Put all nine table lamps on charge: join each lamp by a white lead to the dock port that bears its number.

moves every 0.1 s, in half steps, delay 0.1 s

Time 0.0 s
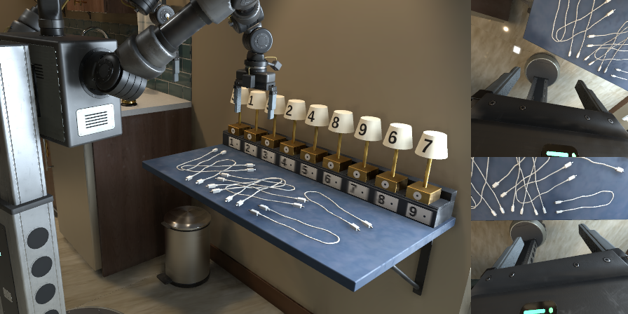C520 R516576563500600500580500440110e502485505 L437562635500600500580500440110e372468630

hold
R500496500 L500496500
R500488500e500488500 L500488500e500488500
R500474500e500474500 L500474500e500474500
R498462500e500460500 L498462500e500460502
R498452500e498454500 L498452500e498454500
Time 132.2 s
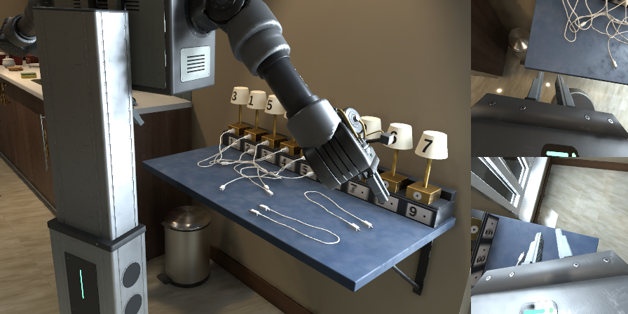C520 R599613499553581475457500410025e549565440 L413604636545582535561500421025e319529614

R504544577504534506500
R503548585506536506500
R503550587506538506500
R503552589507540507500
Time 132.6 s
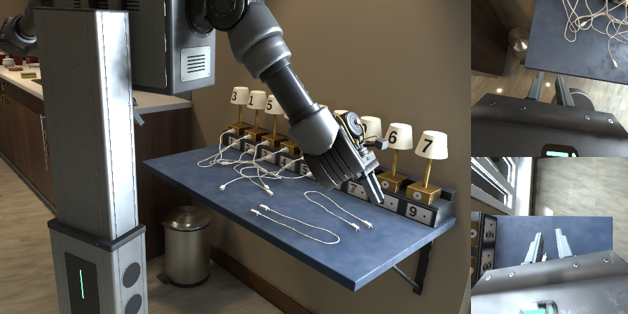C520 R600622515541584466436500423025e552575465 L414604636545582535561500421025e319529614

R503552589507540507500
R503552589507538507500
R503550583508536505500
R505548563508530503500
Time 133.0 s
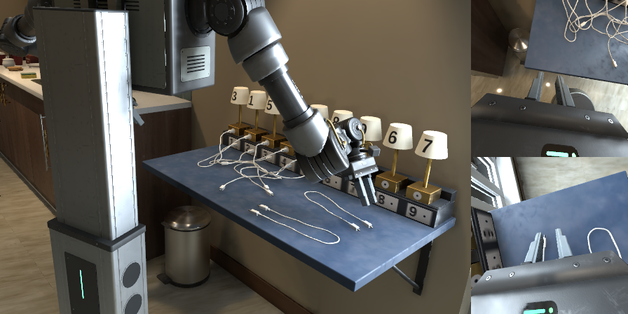C520 R601631530529587460420500440025e551579484 L413604636545582535561500421025e319529614

R505546541506522502500
R505532518504512502500
hold
hold
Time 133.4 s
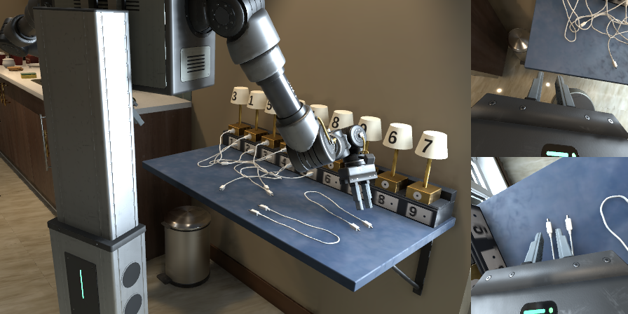C520 R602640539520589459411499455025e548580500 L413604636545582535561500421025e319529614

R500500498
hold
R502516494500502498500
R512546481500506500500
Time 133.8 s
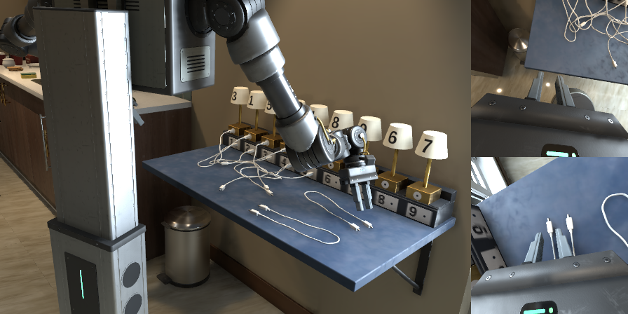C520 R602640539520589460411500455025e548581500 L413604636545582535561500421025e319529614

R516560473500508500500
R512548479500506500500
R507524491
hold
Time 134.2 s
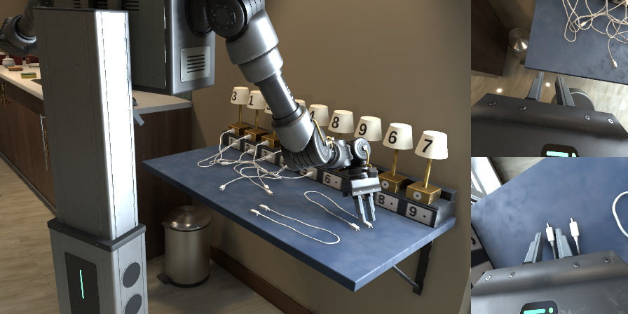C520 R605649535518589459409500459025e546581503 L414604636545582535561500421025e319529614

hold
hold
R500500498500500500475
hold
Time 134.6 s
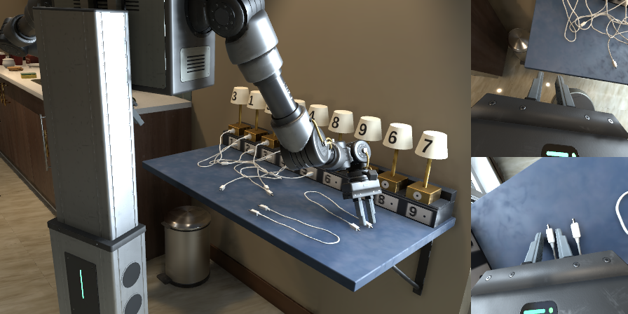C520 R605650535519589459409500459025e545581504 L413604636545582535561500421025e319529614

hold
hold
hold
hold
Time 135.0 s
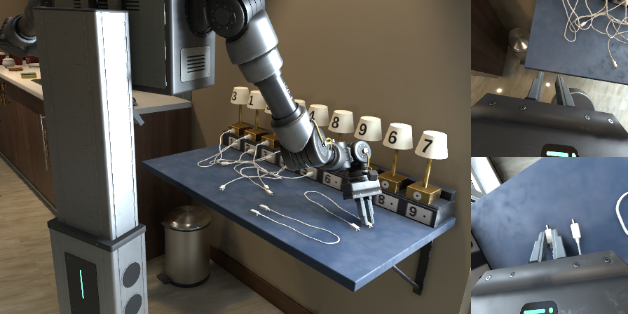C520 R605650535519589459409500459012e545582503 L413604636545582535561500421025e319529614

R500488502500498500500
R500466504500494500500
R499454508500486500500
R497462516500474500500
R496480522500466500500
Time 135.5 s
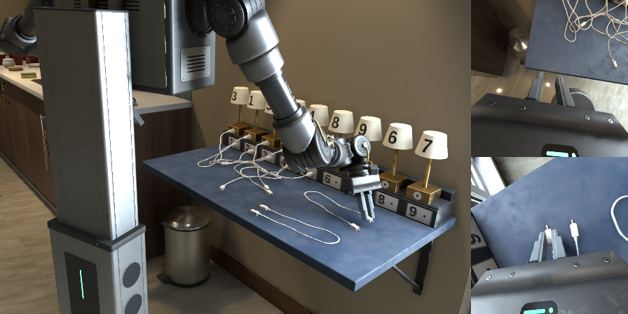C520 R605644536522589460412500453012e547581499 L414604636545582535561500421025e319529614

R496492528500462500500
R498498528500460500500
R498500528500460500500
R498500528500460500500
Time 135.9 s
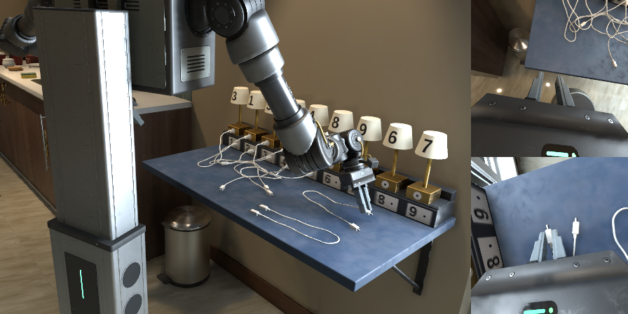C520 R604642541530589466425500434012e546582496 L413604636545582535561500421025e319529614

R498500528500460500500
R496500528500460500500
R498500528500460500500
R498500530500460500500
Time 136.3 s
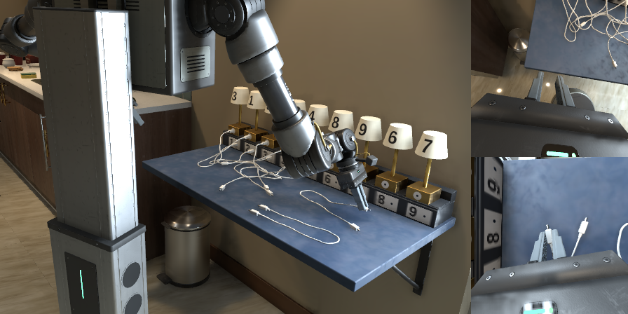C520 R603642547539589476448500414012e545583493 L413604636545582535561500421025e319529614

R498500528500460500500
R496500528502460500500
R496500528502460500500
R496500530500460500500
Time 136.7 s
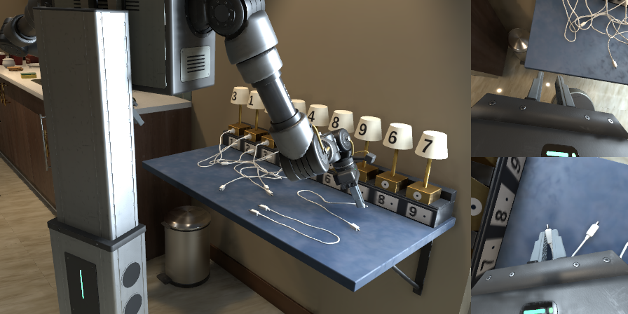C520 R603642552544589486470500404012e543584492 L414604636545582535561500421025e319529614

R496500528500460500500
R498500528500460500500
R498500528500460500500
R498500528500460500500
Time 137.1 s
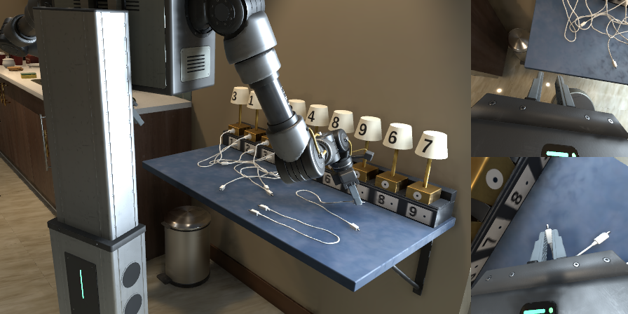C520 R602642558546589499498500400012e541585490 L413604636545582535561500421025e319529614

R496500528500460502500
R496500528502460502500
R496500528502460500500
R498500528500460500500e500498502
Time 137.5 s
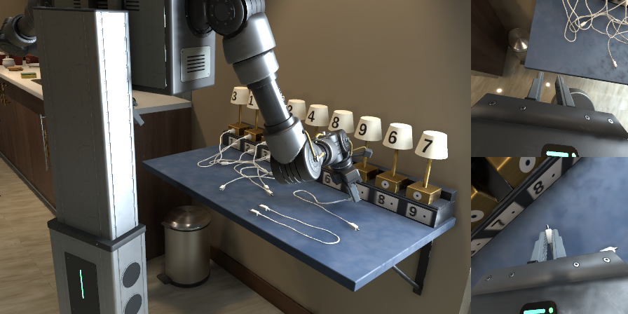C520 R602643564543589513528500404012e538587490 L413604636545582535561500421025e319529614

R498498528500460500500
R500498530500462500500
R500502530500462500500
R507506535500466500500
